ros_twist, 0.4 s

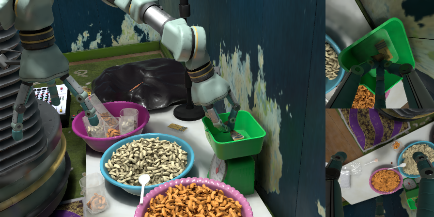R 444 84 428, 0 0 -100, 0 100 0, 142, tips 0 -82 147, 71 41 147, -71 41 147. L 580 457 281, 27 22 -94, 51 79 33, 0, tips 0 9 146, 6 -5 148, -4 -1 145. Camera 1097 -217 777, -66 60 -46, 70 71 -8

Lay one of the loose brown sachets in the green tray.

right_twist: {linear: {x: 0.000, y: 0.000, z: 0.000}, angular: {x: 0.00, y: 0.00, z: 0.00}}
right_gripper: {position: 0.142}
right_thumb: {thumb_x: 0.000, thumb_y: 0.000, thumb_z: 0.000}
right_index: {index_x: 0.000, index_y: 0.000, index_z: 0.000}
right_middle: {middle_x: 0.000, middle_y: 0.000, middle_z: 0.000}
left_twist: {linear: {x: 0.013, y: 0.013, z: -0.046}, angular: {x: 0.00, y: 0.00, z: 0.00}}
left_gripper: {position: 0.000}
left_thumb: {thumb_x: 0.000, thumb_y: 0.000, thumb_z: 0.000}
left_index: {index_x: 0.000, index_y: 0.000, index_z: 0.000}
left_middle: {middle_x: 0.000, middle_y: 0.000, middle_z: 0.000}
